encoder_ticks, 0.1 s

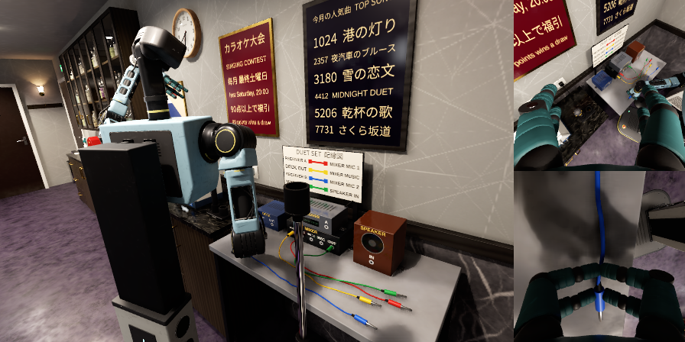R joints -13 9 -30 104 1 -87 -127, 291 -107 5, 0 0 -100, -93 36 0, 0, tips 19 -5 108, 19 7 108, -19 11 107, -19 -11 107. L joints 102 58 -44 80 -63 103 -112, 468 267 696, 33 -68 -66, -90 -43 0, 112, tips 19 66 131, 19 -66 131, -19 -66 131, -19 66 131. Torso joints 849. Base. Camera -527 -589 651, 86 43 -28, 42 -90 -8
1896,2156,1702,3231,2063,1054,598,0,19,-5,108,19,7,108,-19,11,107,-19,-11,107,3207,2705,1548,2961,1330,3223,772,112,19,66,131,19,-66,131,-19,-66,131,-19,66,131,849,0,0,2048

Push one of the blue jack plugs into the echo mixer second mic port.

1816,2186,1826,3381,2158,1088,618,0,19,8,95,19,-13,88,-19,-8,90,-19,7,90,3207,2705,1548,2962,1330,3223,774,112,19,66,131,19,-66,131,-19,-66,131,-19,66,131,849,0,0,2048
